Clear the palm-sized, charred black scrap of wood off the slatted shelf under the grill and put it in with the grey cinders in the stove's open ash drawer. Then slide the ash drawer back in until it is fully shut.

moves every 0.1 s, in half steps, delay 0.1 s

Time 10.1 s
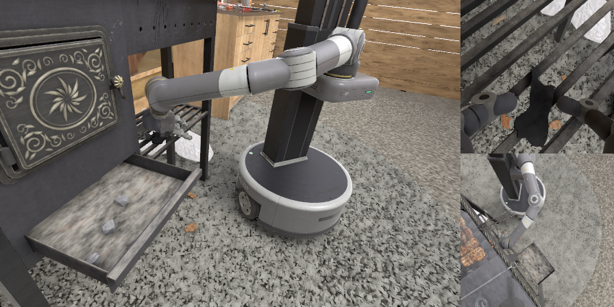C533 R440624457477582552591500541039t500467659i530624657m500530661r470624657e551539417

Rm500494499
Rt500494502m500495498
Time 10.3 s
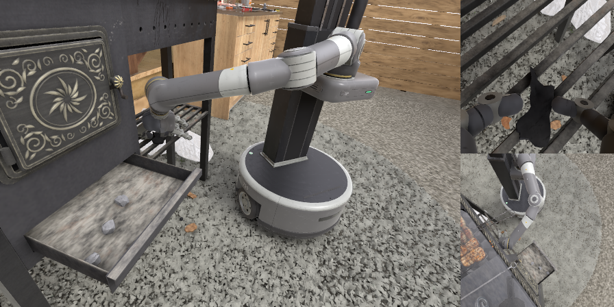C533 R440624457477582552591500541033t500471658i530624657m500528661r470624657e551539417

Rt500499500i500495505m500485493r500495505
Rt500507497i500493506m500477487r500493506
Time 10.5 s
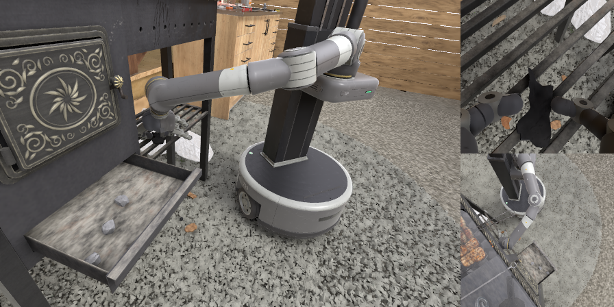C533 R440624457477582552591500541033t500468659i530624658m500524659r470624658e551539417

Rt500513495i500493506m500478488r500493506
R500496500t500515493i500490508m500477489r500490508
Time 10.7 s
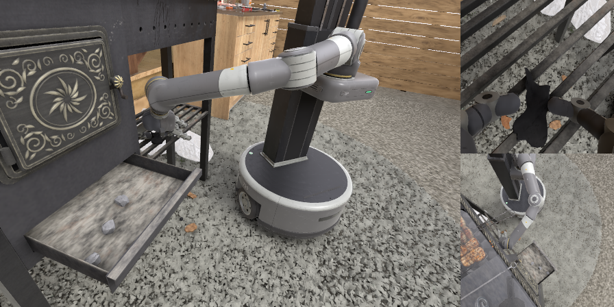C533 R440624457477582552591500541032t500467659i530616664m500523659r470616664e551539417

R500486500t500514493i500492505m500482493r500492505
R502474497t500510495i500493505m500488496r500493505
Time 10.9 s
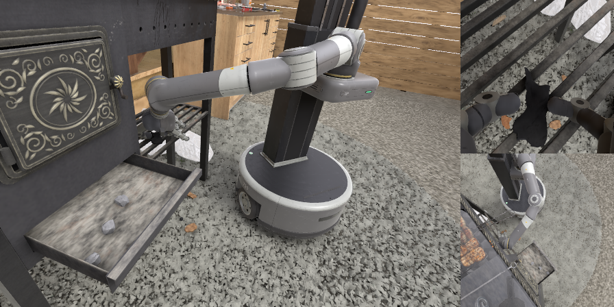C533 R440623457477582552591500541032t500467659i530611668m500523660r470611668e551538417

R506466494t500509495
R508464491t500508496i500495503r500495503
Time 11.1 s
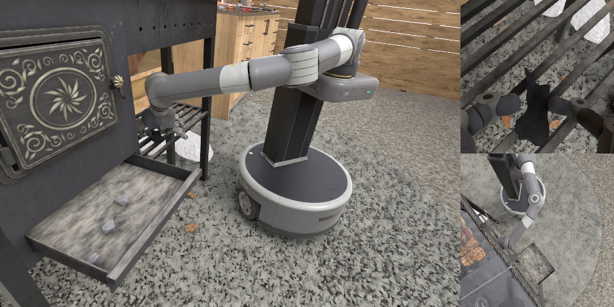C533 R441619457476582552591500541032t500468658i530608670m500524661r470608670e552536416

R510464487i500499500r500499500
R509472489
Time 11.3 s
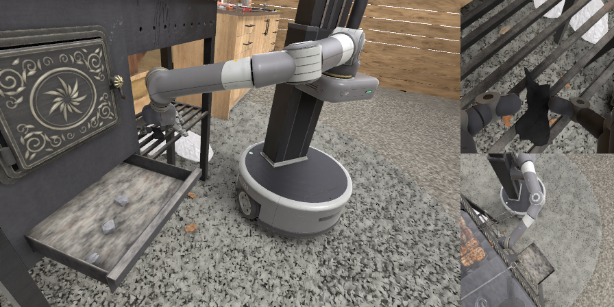C533 R442615455476582552591501541032t500468658i530604672m500524661r470604672e554533414

R505486496i500498501r500498501
Ri500495503r500495503
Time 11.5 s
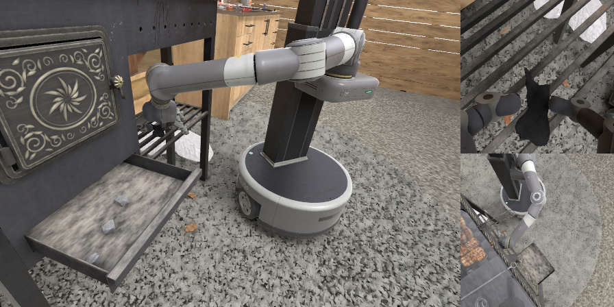C533 R443613455476582552591500541032t500468658i530606671m500524661r470606671e555532414

hold
hold
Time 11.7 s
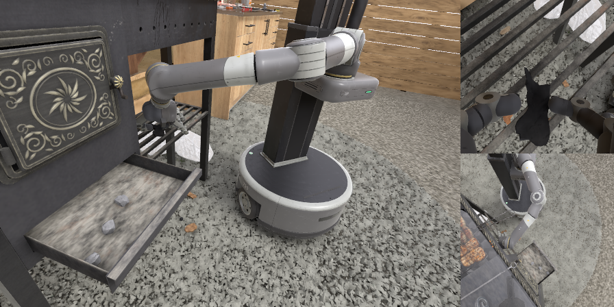C533 R443613455477582552591500541032t500468658i530602674m500524661r470602674e555532414

R512496484500496500500
R524490468501490498500
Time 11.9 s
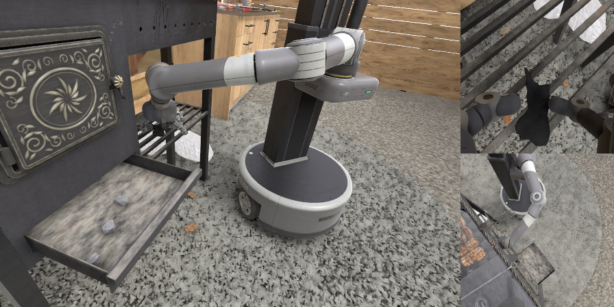C533 R444613453476582552591500542032t500468658i530601674m500524661r470601674e556532413

R535484451501486498500t500508496m500485493
R539484444502482497500t500508497m500487494
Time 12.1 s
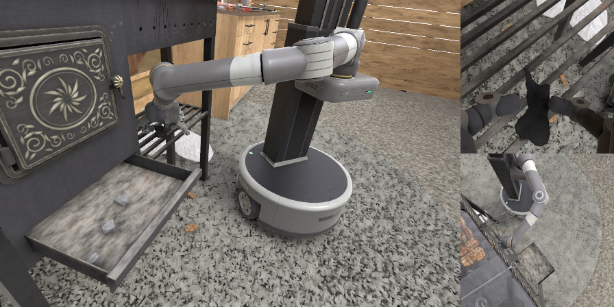C533 R447611448474582550588500547032t500468658i530601674m500524661r470601674e561530409

R548480433502480497500
R554478425502478497500
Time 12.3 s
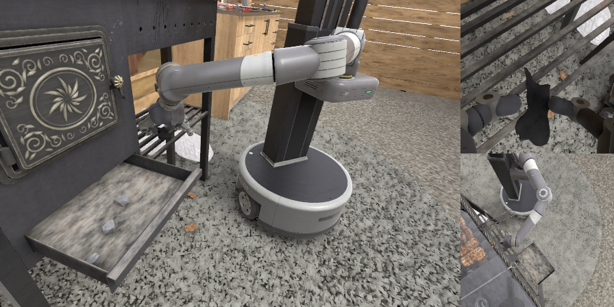C533 R452609441471582549584498554032t500468658i530601674m500524661r470601674e568528405

R552476417503474495500
R545478412505472496500
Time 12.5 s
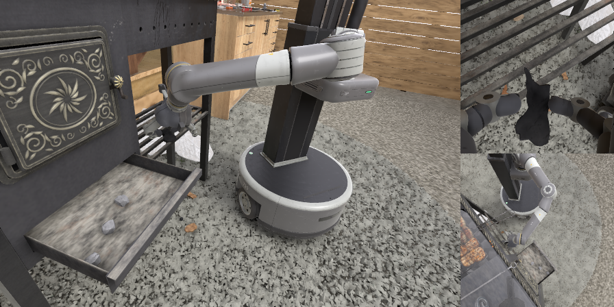C533 R458607432467582547579496562032t500468658i530601674m500524661r470601674e576525401

R530480406505470496500m500485493
R515484403503468495500i500499500m500486493r500499500
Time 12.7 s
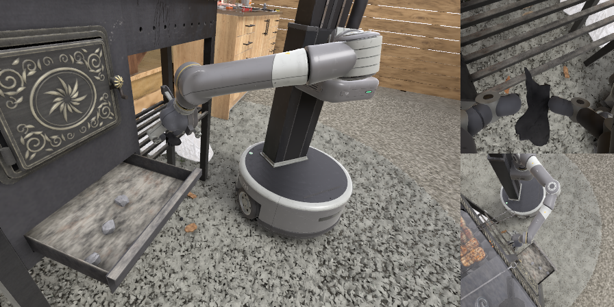C533 R462604421463582544571494571032t500468658i530601674m500524661r470601674e583524399

R503484403503468495500t500509496m500484492
R499486403503468495500t500511495i500499500m500482490r500499500
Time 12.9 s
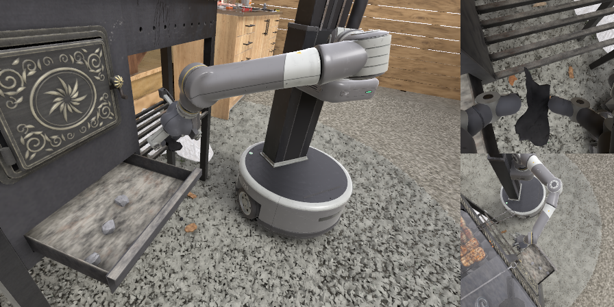C533 R462603410459582540561492579032t500468658i530600674m500524661r470600674e585523398

R497486402503466495500t500513495i500497501m500479489r500497501
R496486404503466495500t500514494m500477487
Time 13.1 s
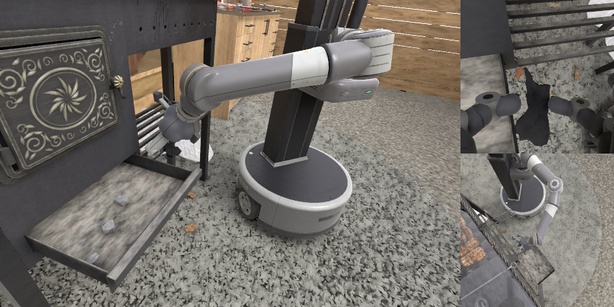C533 R462601399456582536550489586032t500468658i530598675m500524661r470598675e585523398

R495488405503466495500t500516493i500497501m500475485r500497501
R493492409503466495500t500516492i500497501m500474484r500497501
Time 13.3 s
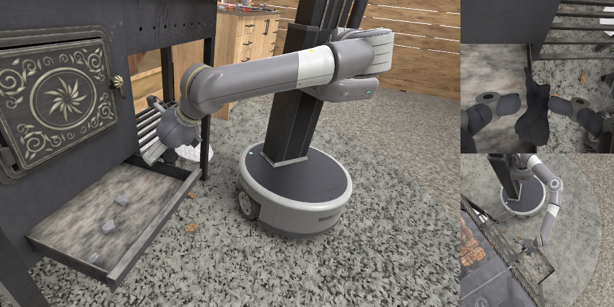C533 R461600389453583532539486591032t500468658i530596676m500524661r470596676e585522398

R489500415503466495500m500474485
R486508421501464494500
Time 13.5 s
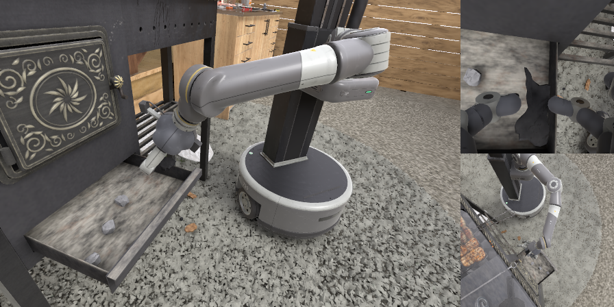C533 R460599379451583527526484595032t500468658i530595676m500524661r470595676e582523399

R481514427501464494500
R479518431502466497500
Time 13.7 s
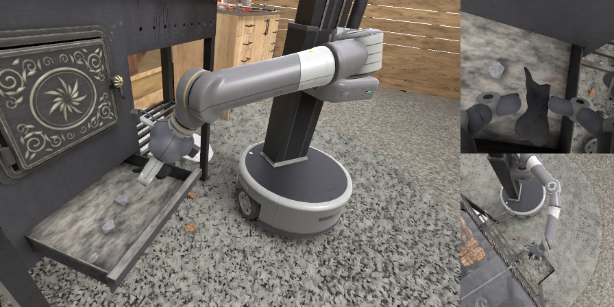C533 R458601370450584522512482598032t500468658i530594676m500524661r470594676e578524400

R480532441502470497500
R483544452500476496500t500515493m500475486
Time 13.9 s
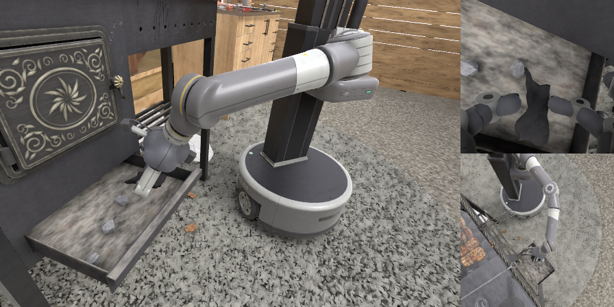C533 R456604363449584517501481598032t500468658i530594676m500524661r470594676e574527402

R488550469499484497500
R495552485
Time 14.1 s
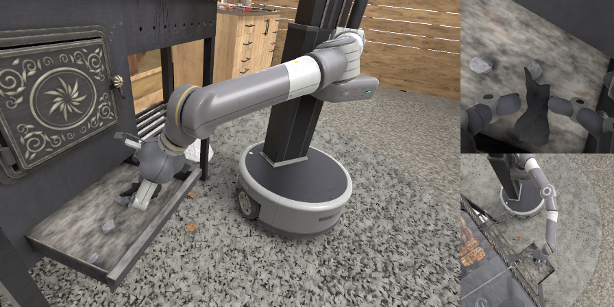C533 R454609360449585514494480598032t500468658i530594676m500524661r470594676e570531404

R499542494497498501500t500514493m500478487
R498530499497498501500t500510495i500498501m500483491r500498501
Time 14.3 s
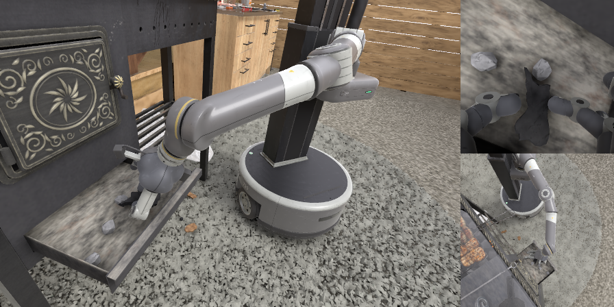C533 R454614359449585513493481598032t500468658i530594676m500524661r470594676e569534405

R500514500t500507497i500497501m500488494r500497501
Ri500499501r500499501
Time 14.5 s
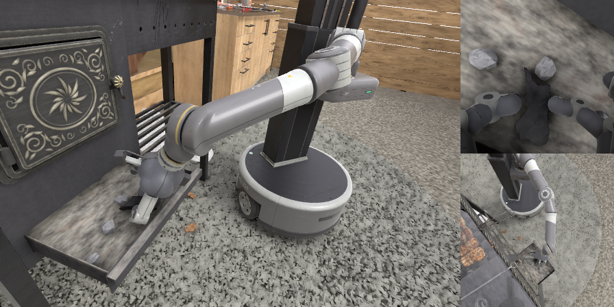C533 R454616359449585513493481598032t500468658i530593677m500524661r470593677e569535405

hold
Ri500501500r500501500
R500500500t500505498m500490496
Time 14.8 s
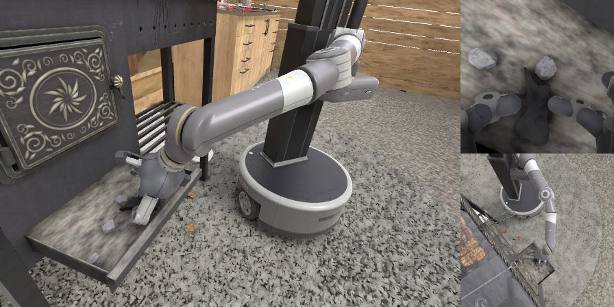C533 R454616359449585513493481598032t500468658i530593677m500524661r470593677e569535405

Rt500502499m500497498
Rt500499500m500501500
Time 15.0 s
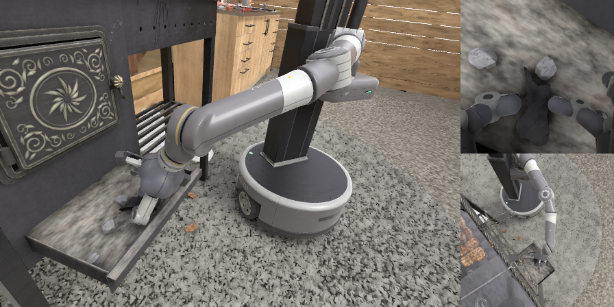C533 R454616359449585513493481598032t500468658i530593677m500524661r470593677e569535405

Rt500498500m500502500
Rt500496500m500504500
